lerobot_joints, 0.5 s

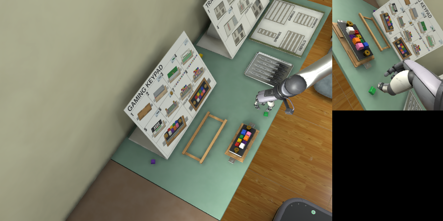R joints 145 58 17 127 64 33 -119, 451 -192 66, -5 -1 -100, 97 24 -5, 12, tips 13 23 105, 13 57 105, 6 37 62, -8 34 56. Torso joints 745. Base. Camera 273 583 1312, 35 -40 -85, -84 -53 -10
{"j1.pos": 145.3, "j2.pos": 57.5, "j3.pos": 16.5, "j4.pos": 126.7, "j5.pos": 64.0, "j6.pos": 33.1, "j7.pos": -119.1, "grip.pos": 15, "thumb_x.pos": 12.9, "thumb_y.pos": 22.6, "thumb_z.pos": 104.6, "index_x.pos": 12.8, "index_y.pos": 56.8, "index_z.pos": 105.0, "middle_x.pos": 5.6, "middle_y.pos": 37.1, "middle_z.pos": 61.9, "ring_x.pos": -8.2, "ring_y.pos": 33.6, "ring_z.pos": 55.6, "t1.pos": 745.3, "forward.pos": 0.0, "left.pos": 0.0, "turn_left.pos": 0.0}

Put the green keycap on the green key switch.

{"j1.pos": 144.7, "j2.pos": 65.5, "j3.pos": 10.4, "j4.pos": 126.3, "j5.pos": 54.9, "j6.pos": 27.7, "j7.pos": -124.7, "grip.pos": 15, "thumb_x.pos": 12.7, "thumb_y.pos": 22.3, "thumb_z.pos": 104.6, "index_x.pos": 12.7, "index_y.pos": 57.0, "index_z.pos": 105.0, "middle_x.pos": 5.6, "middle_y.pos": 37.4, "middle_z.pos": 61.3, "ring_x.pos": -8.1, "ring_y.pos": 33.6, "ring_z.pos": 55.7, "t1.pos": 744.6, "forward.pos": 0.1, "left.pos": 0.2, "turn_left.pos": 0.0}
